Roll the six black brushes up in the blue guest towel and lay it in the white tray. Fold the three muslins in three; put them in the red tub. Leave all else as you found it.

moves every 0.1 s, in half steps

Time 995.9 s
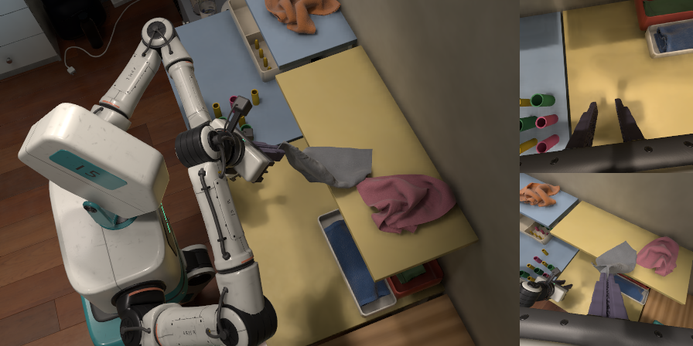C562 R483749394544581539567499426002e469734307 L460849436533594512535499406036e408772496

R553442503510518488500e482480506
R553444503509516487500e484484510
R553446503509516487500
R553448503509516487500
R550450503509514487500
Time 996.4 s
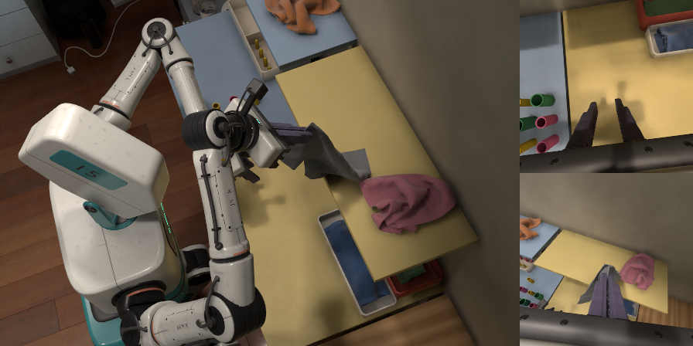C562 R499732395560571537553500415002e464729310 L460849436533594512535500406036e408772496

R549454505509514487500
R546456505507514485500
R544460503507514485500
R541462504506512487500
R539464504505512488500
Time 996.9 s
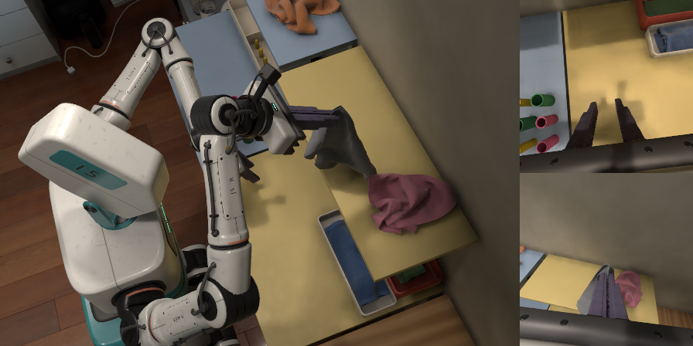C562 R511720396572560534542500409002e462727315 L460849436533594512535500406036e408772496

R536470504505512488500
R533474504505510488500
R529478503505508491500e492492509
R517486501502504494500
hold
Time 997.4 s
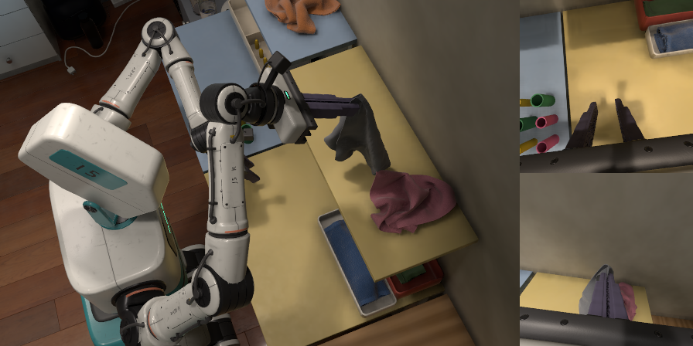C562 R519714397579553530535500406002e460725319 L460848436533594512535499406036e408772496

hold
hold
hold
hold
hold
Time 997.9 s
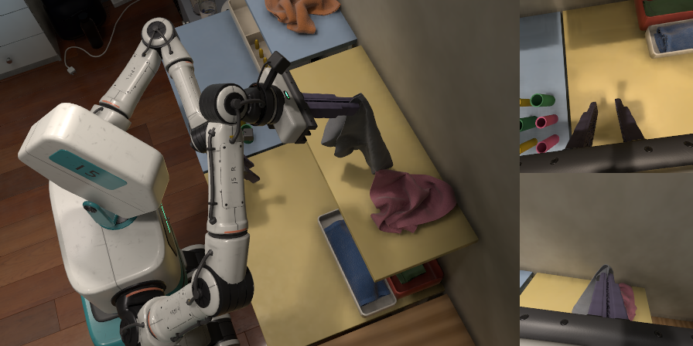C562 R519714397580553530535500406002e460725319 L460849436533594512535499406036e408772496

hold
hold
hold
hold
hold
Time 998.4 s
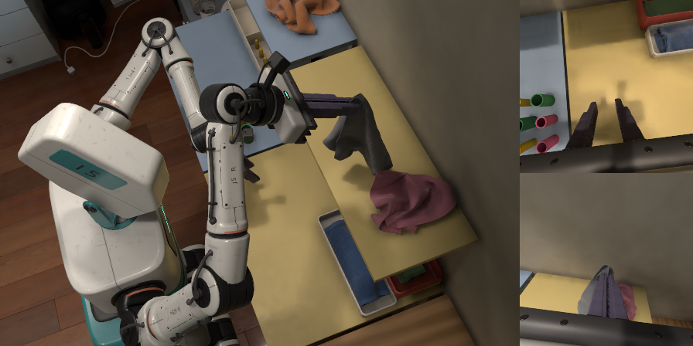C562 R519714397580553530535500406002e460725319 L460849436533594512535499406036e408772496

hold
hold
hold
hold
hold
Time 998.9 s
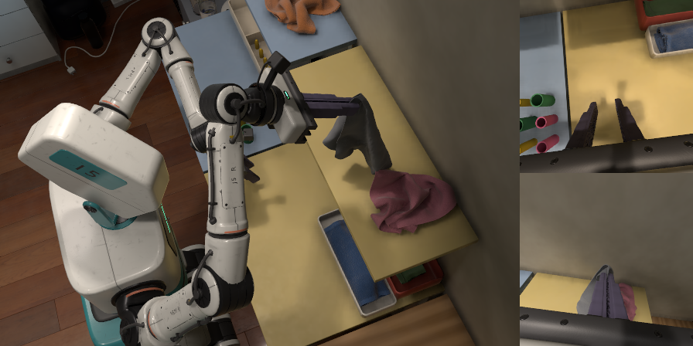C562 R519714397580553530535500406002e460725319 L460849436533594512535499406036e408772496

hold
hold
hold
hold
hold
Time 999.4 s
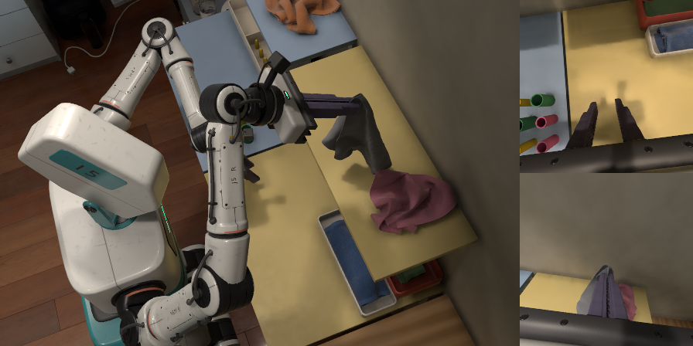C562 R519714397580553530535500406002e460725319 L460849436533594512535499406036e408772496

hold
hold
hold
hold
hold
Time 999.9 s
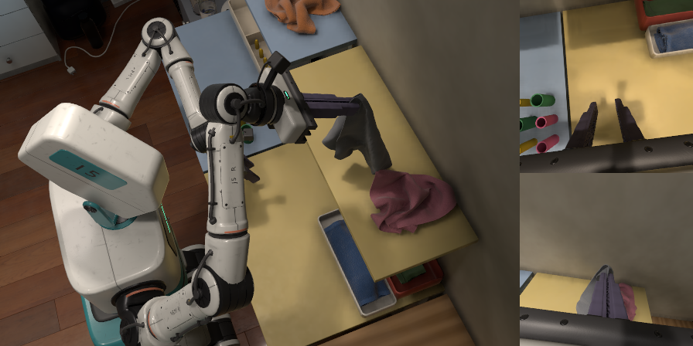C562 R519714397580553530535500406002e460725319 L460849436533594512535499406036e408772496

hold
hold
hold
hold
hold
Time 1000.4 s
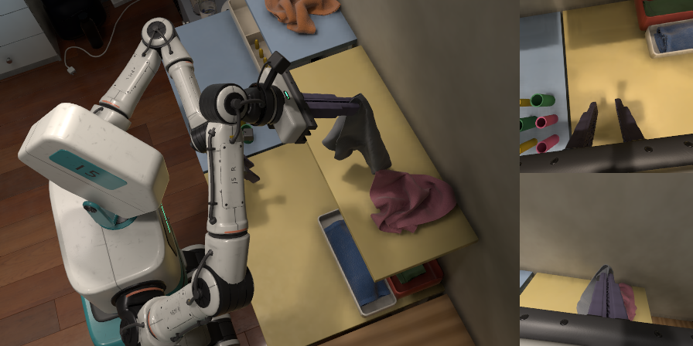C562 R519714397580553530535500406002e460725319 L460849436533594512535499406036e408772496

hold
hold
hold
R489502501499500504500
R477502499498498509500
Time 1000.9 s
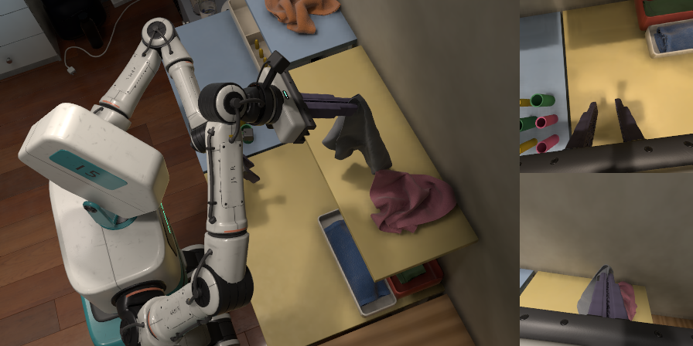C562 R518714397578555530536500407002e460725319 L460849436533594512535499406036e408772496

R469502500497496510500
R466504500495494512500
R463506500494494513500
R459510499494494513500
R456512499493494515500
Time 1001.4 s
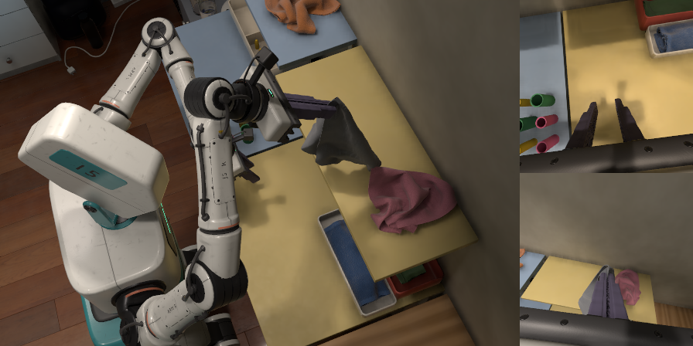C562 R508716397570565531541500409002e458724321 L460849436533594512535499406036e408772496

R457514501493494515500
R459520502493494515500
R459528502493494515500
R463530500494494513500
R467530501494496513500
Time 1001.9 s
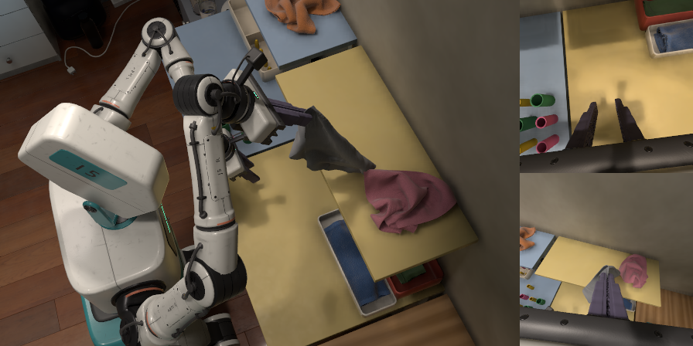C562 R497722397559575530546500411002e457723323 L460849436533594512535499406036e408772496

R473528501495496512500e500500497
R479524503495496509500e495496493
R489512501e494496495
R496504499
hold
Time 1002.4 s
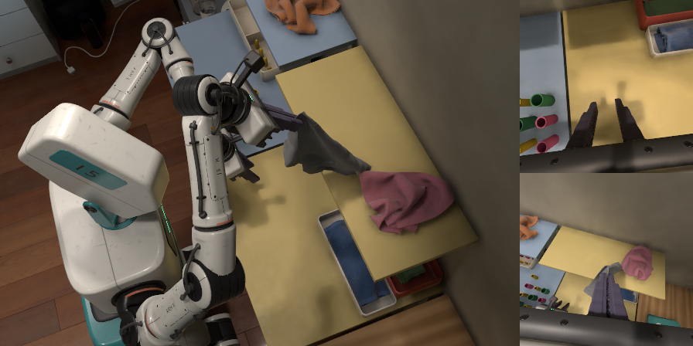C562 R493727398554579529548500412002e457723322 L460849436533594512535499406036e408772496

hold
hold
hold
hold
hold
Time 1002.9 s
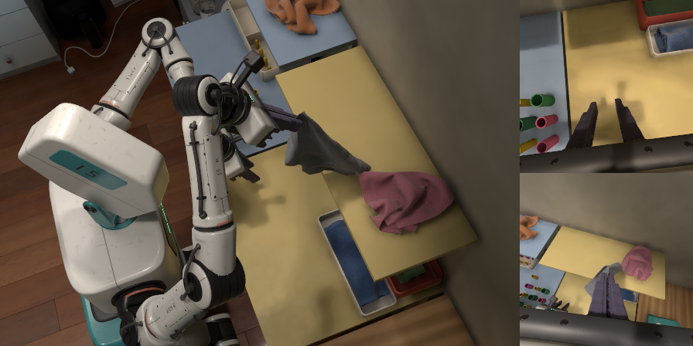C562 R493726398554579529548500412002e457723322 L460849436533594512535499406036e408772496

hold
hold
hold
hold
hold
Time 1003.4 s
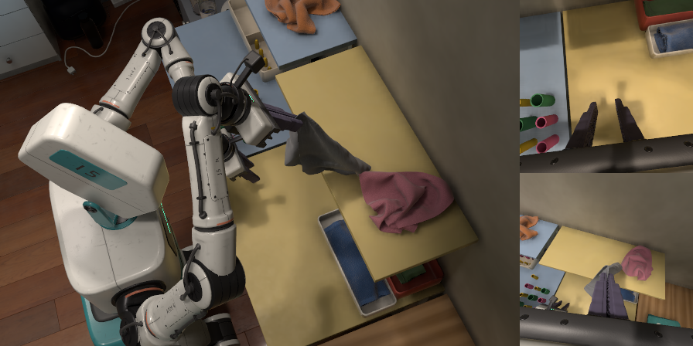C562 R493726398554579529548500412002e457723322 L460849436533594512535499406036e408772496

hold
hold
hold
hold
hold
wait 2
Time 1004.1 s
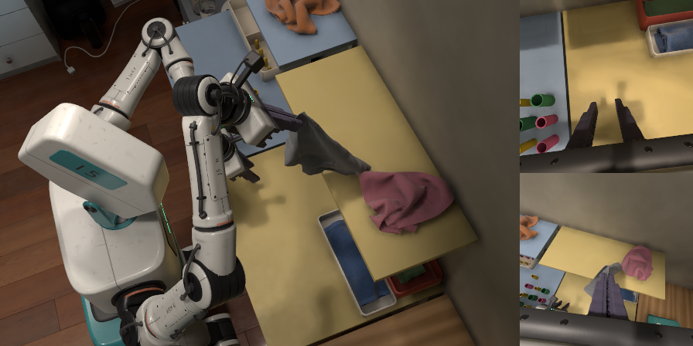C562 R493726398554579529548500412002e457723322 L460849436533594512535499406036e408772496

hold
L503494487497494500500
L506486474496490499497
L510482467494488498500
L510480464494488498500
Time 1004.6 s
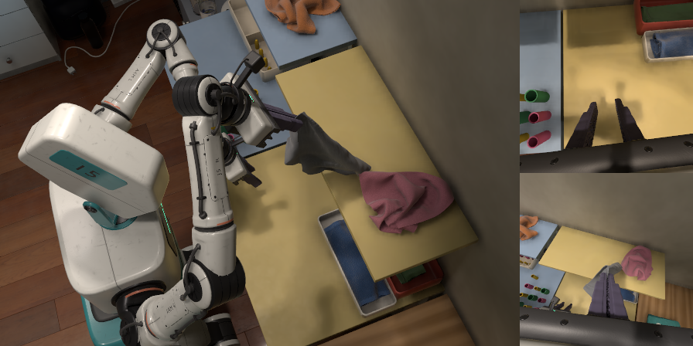C562 R493726397554579529548500412002e457723322 L462846431533594511542496409034e412771493

L510480461493486496500
L512478458492486494497
L513476456492484494500
L512474455491484495500
L513472454491484495500
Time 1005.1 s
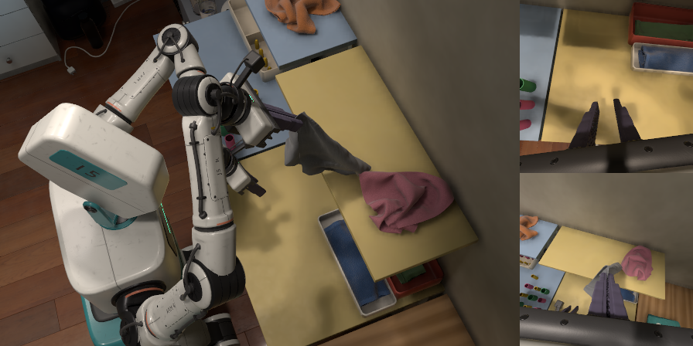C562 R493726398554579529548500412002e457723322 L465839419536593509554487417030e421768486

L516470453490482494496e527478465
L517468452488482492500
L519466453488482492500
L519466453488480492500
L520464454487480491496
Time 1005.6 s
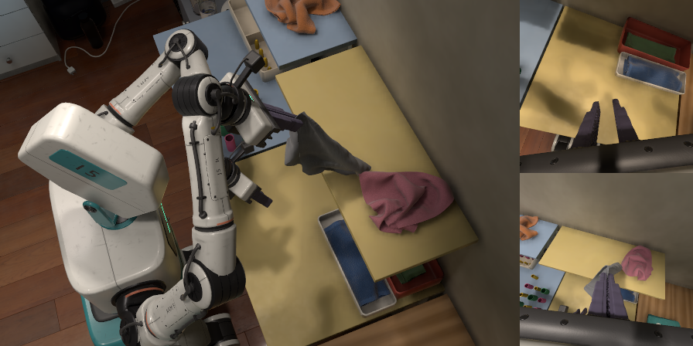C562 R493726398554579529548500412002e457723322 L470830406541591507567475430022e428762476

L520460454486480488500
L520460454486480488500
L522460456486480488500
L522458456485480487496
L521456457485480487500
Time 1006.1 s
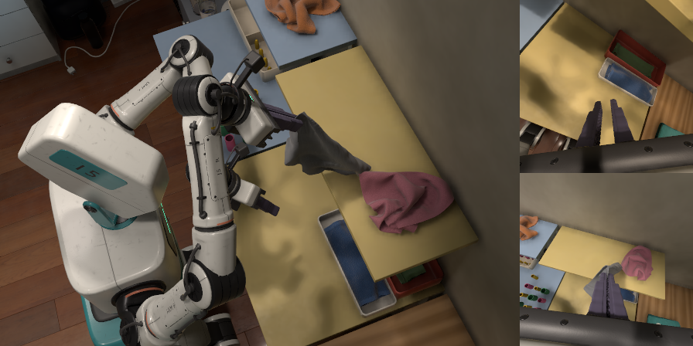C562 R493726398554579529548500412002e457723322 L476819394550587503575459449018e432757467

L522454458485480487500
L522454458485480487500
L521454460483480486496
L520452462485480484500
L521452463486480486500
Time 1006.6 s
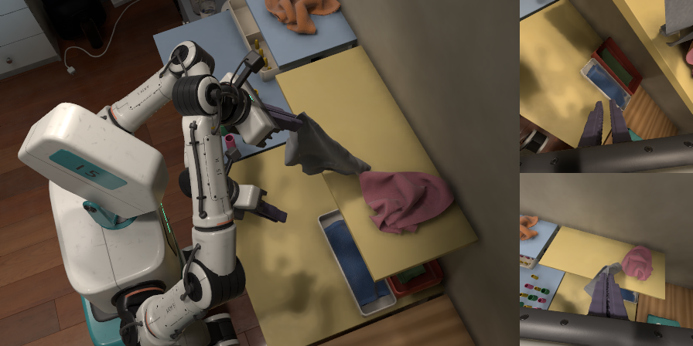C562 R493726398554579529548500412002e457723322 L481807384559581502577445469014e434752457

L520452464486480486500e498472462
L523450467486480486496
L530444471486478483500
L541440477487478481500
L551438483490480481500
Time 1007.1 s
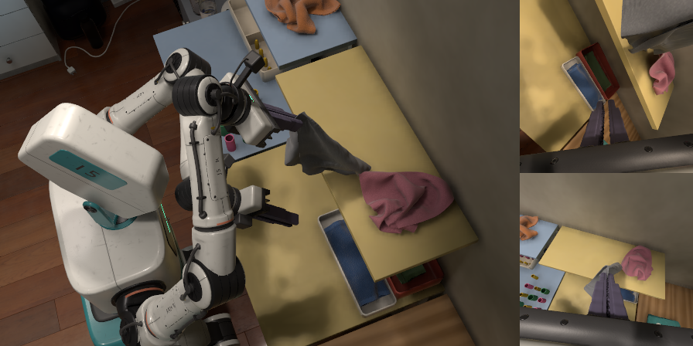C562 R493726398554579529548500412002e457723322 L489792375569572505572431492009e434745446

L557438488490480481500
L559448495491480482500
L557458501495482485503
L552474507496486489503
L549486510498490493491
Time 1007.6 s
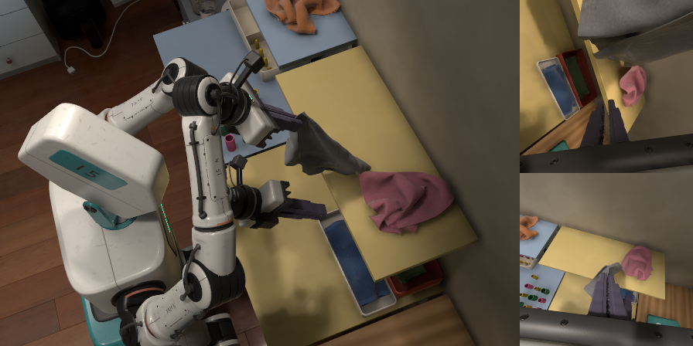C562 R493726397554579529548500412002e457723322 L506779375577562515561421509011e433742438

L546494513497492497500
L545498515498492499500
L544500516498494499500
L544500516498496499500
L543500518498496499500
